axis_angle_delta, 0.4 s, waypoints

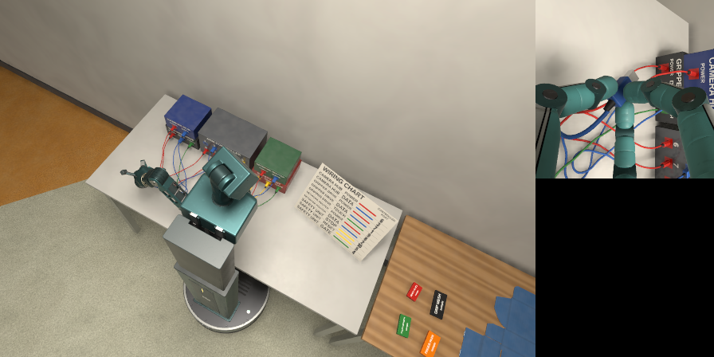R 152 513 988, 54 58 -61, 84 -40 37, 10, tips 0 -16 152, 7 4 149, -14 8 152. Base. Camera -345 -269 2449, 44 16 -88, 47 -88 8

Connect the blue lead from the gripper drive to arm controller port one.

position: 6.8 -7.3 0.9; rotation: -0.01 -0.05 -1.00 16.6; gripper: 0.0; thumb: 0.0 0.7 -0.3; index: -0.3 -0.1 -0.2; middle: 0.9 -0.5 -0.5
base: 0.0 0.0 0.0
